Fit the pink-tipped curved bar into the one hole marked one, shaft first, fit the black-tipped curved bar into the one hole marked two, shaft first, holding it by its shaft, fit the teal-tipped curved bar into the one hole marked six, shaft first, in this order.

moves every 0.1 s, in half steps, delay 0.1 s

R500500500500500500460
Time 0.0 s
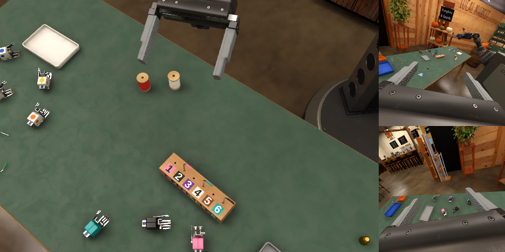C563 R491615333471530409406510533110e530633439 L699605307402519500499496600110e801637335

R502510500502500500460
R502526500506498499460
R504554503512498500460
R503584505518496499460
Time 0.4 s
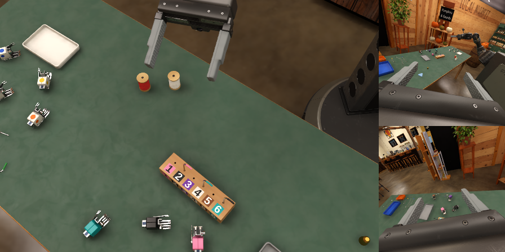C563 R492618333472532410406509533083e530634440 L699605307402519500499496600110e801637335

R505608505523496498460e510518512
R505618505523496498460e510522510
R505622505523496498469e509522508
R505624507523496498500e509520508
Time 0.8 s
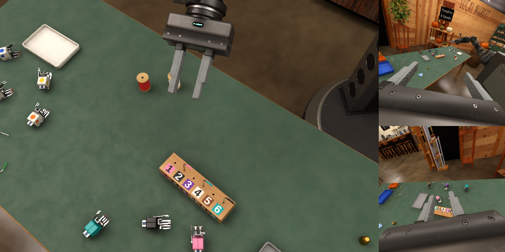C563 R493639334474545414405505531025e532636442 L699605307402519500499496600110e801637335

R505620507521496498500e507522503
R507620505521496498500e506520501
R505618507519496497500e506518501
R505614507519496497500e504516499
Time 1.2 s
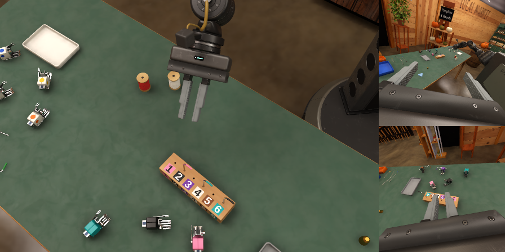C563 R494662335477556421404502529016e533641443 L699605307402519500499496600110e801637335

R503596505514498499500e503518494
R504568503512498500500e501514494
R502538502
hold
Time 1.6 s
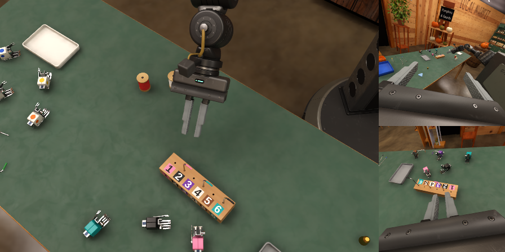C563 R494679336479564426404500528016e534644442 L699605307402519500499496600110e801637335

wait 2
R500500500
hold
R499506496
R496512487
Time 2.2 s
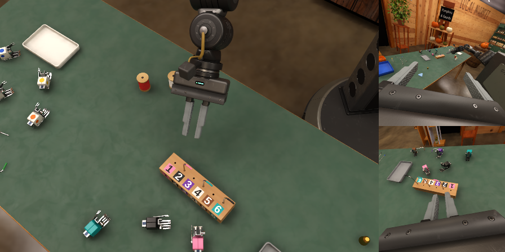C563 R494680336479564426404500527016e534644442 L699605307402519500499496600110e801637335

R489528470
R484544454500502500500
R483552450
R485550452
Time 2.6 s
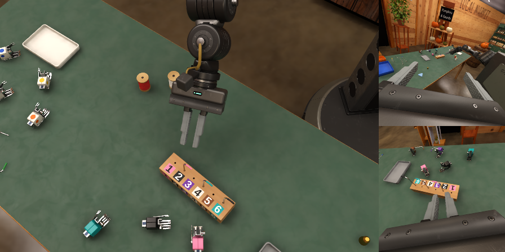C563 R492685331479564426404500528016e532646438 L699605307402519500499496600110e801637335

R487538461e487514459
R491528470e492512468
R495516481e494508478
R498508491e498502491
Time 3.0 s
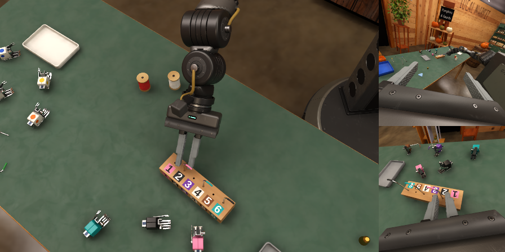C563 R490693322479564426404500528016e530648430 L699605307402519500499496600110e801637335

Re498500498
hold
hold
R500498500500500500484
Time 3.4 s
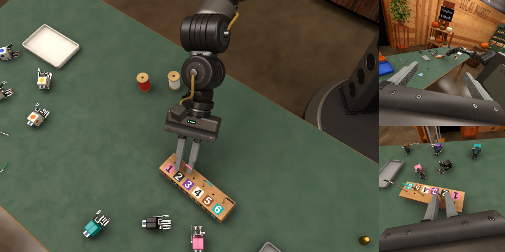C563 R489695321478564426404500528016e530648429 L699605307402519500499496600110e801638335

hold
hold
hold
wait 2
R500488500
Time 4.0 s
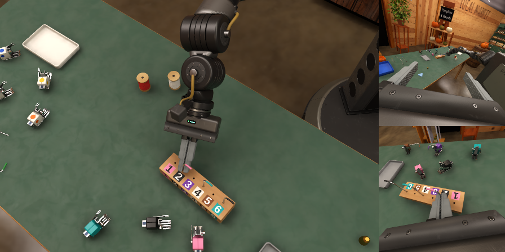C563 R489694321478564426404500528001e529648429 L699605307402519500499496600110e801638335

R500474500
R502458500
R500454500500502500500e494486497
R498462502500514500500e498496498
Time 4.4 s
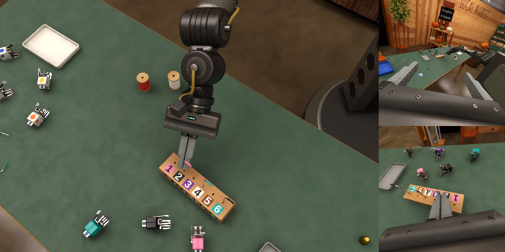C563 R489689321478564426404500528001e529646430 L699605307402519500499496600110e801638335

R493476503500528500500e500502498
R491490504500536500500e500504498
R491496504500538500500e499504494
R491498504500540500500e496502487
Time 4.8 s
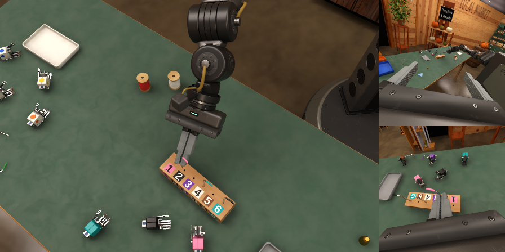C563 R488685322466564431411500545001e529646429 L699605307402519500499496600110e801638335

R491500506500540500500e493496482
R493502507502540500500e490496480
R493502507502538500500
R493500507500538500500
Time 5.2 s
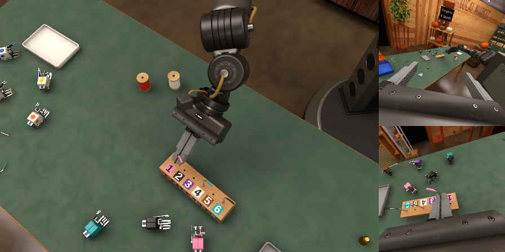C563 R487685323449564443426500567001e528646427 L699605307402519500499496600110e801638335

R492502509500540500500
R492502509500540500500
R495502507502538500500e479474441
R495502507502538500500
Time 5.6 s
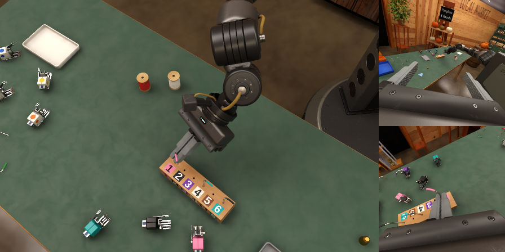C563 R485685325436564458445500584001e525642419 L699605307402519500499496600110e801637335

R492502509500538502500
R492508509500532502500e482448435
R492512509500522500500e488458455
R497510506
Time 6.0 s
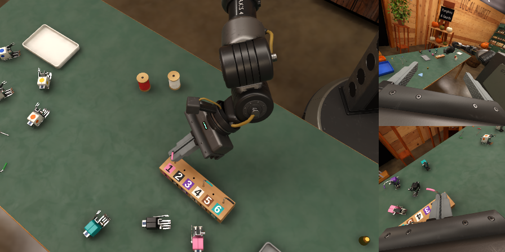C563 R484686326427563473465500594001e521635407 L699605306402519500499496600110e801637335

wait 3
R500500500
hold
R500502502
R502504502500502500500e497484493
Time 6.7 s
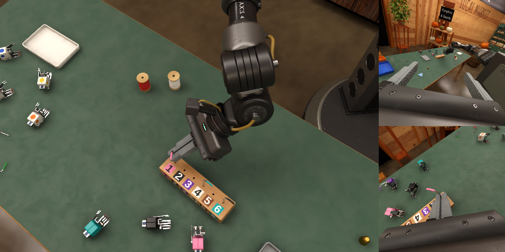C563 R483687327427564475468500595001e520632404 L699605307402519500499496600110e801637335

R502506500e495482493
R500506498e498480491
R500508500e498490498
R500508502e500490498
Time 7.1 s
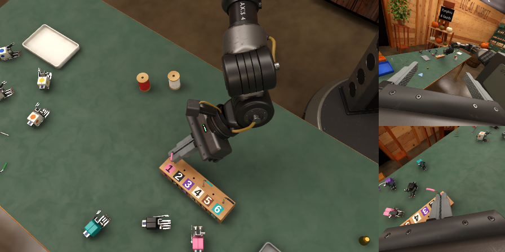C563 R483688327427564476469500595001e520630403 L699605307402519500499496600110e801637335

Re500496500
hold
hold
R502510500
R500520500
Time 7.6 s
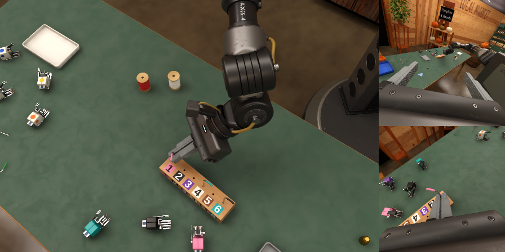C563 R483689327427564476469500595001e520628403 L699605307402519500499496600110e801638335

R500526500
R500524500
R502516500
hold
